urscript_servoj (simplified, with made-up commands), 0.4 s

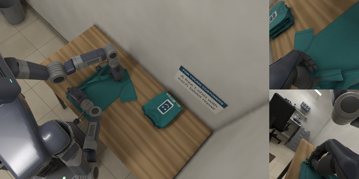R joints 84 24 -124 93 100 -50 -92, 293 61 829, 0 61 -79, 0 79 61, 0, tips 14 50 120, 22 58 126, 4 59 126, -13 51 122, -28 52 109. L joints -23 53 2 39 13 -86 -69, 556 -18 828, 0 36 -93, 0 93 36, 19, tips 14 -29 125, 21 -62 125, 4 -64 126, -12 -62 122, -28 -63 109. Torso joints 612. Base. Camera 100 -472 2163, 34 20 -92, 69 -71 10
right: servoj([1.4739, 0.4269, -2.1726, 1.6160, 1.7376, -0.8758, -1.6039])
right: rq_move(255)
right: set_thumb([0.014, 0.050, 0.120])
right: set_index([0.022, 0.058, 0.126])
right: set_middle([0.004, 0.059, 0.126])
right: set_ring([-0.013, 0.051, 0.122])
right: set_little([-0.028, 0.052, 0.109])
left: servoj([-0.3940, 0.9192, 0.0400, 0.6796, 0.2293, -1.4956, -1.2085])
left: rq_move(204)
left: set_thumb([0.014, -0.029, 0.125])
left: set_index([0.021, -0.062, 0.125])
left: set_middle([0.004, -0.064, 0.126])
left: set_ring([-0.012, -0.062, 0.122])
left: set_little([-0.028, -0.063, 0.109])
set_torso([0.612])
set_base([0.000, 0.000, 0.0000])

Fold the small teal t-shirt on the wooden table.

right: servoj([1.4927, 0.4462, -2.1882, 1.6246, 1.7549, -0.8826, -1.6123])
right: set_thumb([0.020, 0.075, 0.104])
right: set_index([0.019, 0.034, 0.115])
right: set_middle([0.004, 0.046, 0.120])
right: set_little([-0.027, 0.052, 0.109])
left: servoj([-0.3789, 0.8771, 0.0861, 0.7437, 0.3026, -1.4939, -1.2570])
left: rq_move(182)
left: set_thumb([0.015, -0.025, 0.125])
left: set_index([0.021, -0.069, 0.126])
left: set_middle([0.004, -0.069, 0.125])
left: set_ring([-0.012, -0.069, 0.122])
left: set_little([-0.028, -0.071, 0.109])
